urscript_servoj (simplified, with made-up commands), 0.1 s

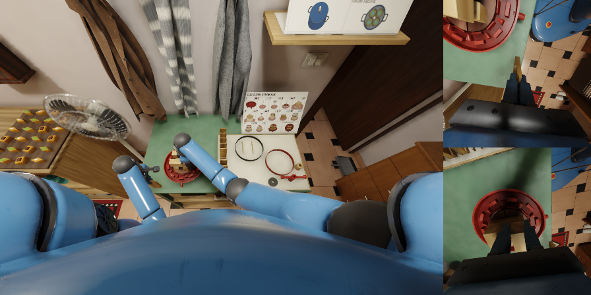R joints -47 28 68 3 -94 -40, 434 186 165, -1 6 -100, -100 3 1, 29. L joints 34 -9 119 0 -109 56, 320 381 175, 0 0 -100, -100 -2 0, 8. Torso joints 787. Base. Head 0 61. Camera 97 2 936, 49 0 -87, 0 -100 0
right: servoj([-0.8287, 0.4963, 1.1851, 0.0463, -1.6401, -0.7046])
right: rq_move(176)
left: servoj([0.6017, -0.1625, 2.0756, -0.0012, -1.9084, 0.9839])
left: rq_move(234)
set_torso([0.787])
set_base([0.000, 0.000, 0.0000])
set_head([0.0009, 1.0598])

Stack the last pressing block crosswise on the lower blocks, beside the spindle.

right: servoj([-0.8292, 0.4996, 1.1742, 0.0458, -1.6216, -0.7138])
right: rq_move(210)
left: servoj([0.6026, -0.1634, 2.0772, -0.0006, -1.9090, 0.9832])
left: rq_move(255)
